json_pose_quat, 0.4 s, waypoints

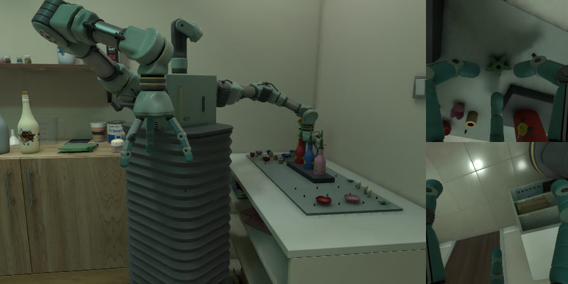R 388 -426 280, 0 0 -100, 0 100 0, 142, tips 0 -82 147, 71 41 147, -71 41 147. L 235 743 42, 0 0 -100, 99 16 0, 47, tips 0 31 133, 28 -16 132, -27 -16 132. Base. Camera 973 -897 451, -64 74 -19, 76 65 1
{"right": {"position": [0.388, -0.426, 0.280], "rotation": [0.001, 0.000, -1.000, 0.000], "gripper": 0.142, "thumb": [0.000, -0.082, 0.147], "index": [0.071, 0.041, 0.147], "middle": [-0.071, 0.041, 0.147]}, "left": {"position": [0.235, 0.743, 0.042], "rotation": [0.001, -0.647, -0.763, 0.001], "gripper": 0.047, "thumb": [0.000, 0.031, 0.133], "index": [0.028, -0.016, 0.132], "middle": [-0.027, -0.016, 0.132]}, "base": [0.000, 0.000, 0.000]}

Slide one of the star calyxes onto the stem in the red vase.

{"right": {"position": [0.388, -0.427, 0.280], "rotation": [0.000, 0.000, -1.000, -0.001]}, "left": {"position": [0.235, 0.743, 0.014], "rotation": [0.001, -0.650, -0.760, -0.001], "gripper": 0.048, "thumb": [0.000, 0.032, 0.133], "middle": [-0.027, -0.015, 0.132]}}
